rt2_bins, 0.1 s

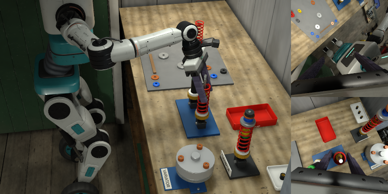R 510 -528 174, 29 -18 -94, -53 -85 0, 61. L 277 92 466, -28 -31 -91, -51 -76 42, 128. Base. Camera 76 -1685 1124, 14 77 -62, 98 -18 -1

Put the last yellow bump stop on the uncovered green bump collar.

0 115 136 129 128 128 128 133 128 128 128 128 128 128 0 128 128 128
